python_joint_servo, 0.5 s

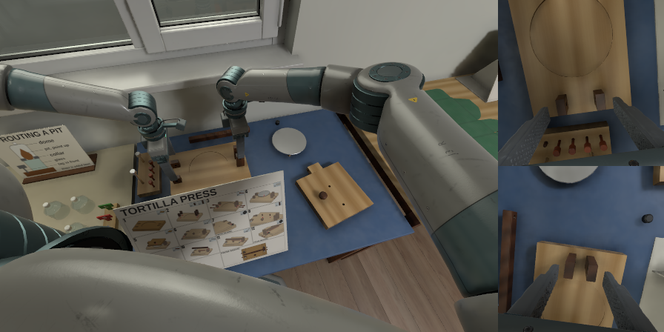R joints 83 -11 -106 69 -92 74 -39, 570 189 129, 0 0 -100, -86 -50 0, 71. L joints 91 68 -124 120 73 -62 -3, 448 400 98, 0 0 -100, -86 -50 1, 102. Torso joints 766. Base. Head 16 57. Camera 123 23 737, 52 15 -84, 27 -96 0
right.servo_j([1.453, -0.191, -1.848, 1.202, -1.598, 1.293, -0.682])
right.gripper.move(0.071)
left.servo_j([1.595, 1.179, -2.165, 2.095, 1.269, -1.076, -0.053])
left.gripper.move(0.102)
torso.move(0.766)
base.move(0.000, 0.000, 0.000)
head.move(0.276, 0.996)

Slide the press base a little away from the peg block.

right.servo_j([1.407, -0.200, -1.869, 1.160, -1.620, 1.259, -0.705])
left.servo_j([1.557, 1.166, -2.170, 2.075, 1.233, -1.042, -0.047])
head.move(0.274, 0.996)
